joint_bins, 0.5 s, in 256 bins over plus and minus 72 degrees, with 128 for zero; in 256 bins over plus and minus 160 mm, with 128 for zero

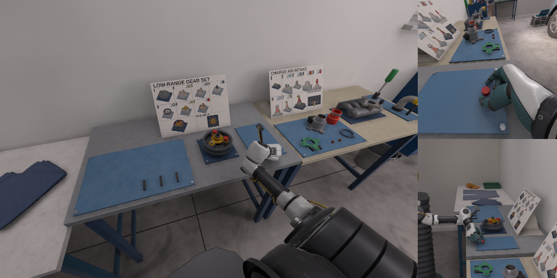R joints -2 37 85 -17 -76 145, 393 -619 14, 56 -36 -74, -54 -84 0, 20, tips 16 22 124, 15 72 126, 6 44 74, -10 40 66, -21 39 60. Torso joints 401. Base. Head -33 43. Camera 64 -50 640, 61 -40 -69, -54 -84 0

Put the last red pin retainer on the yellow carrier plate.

128 128 128 128 128 128 14 128 134 128 128 121 128 128 128 128 128 128 128 128 128 128 128 128 128 128 128 128
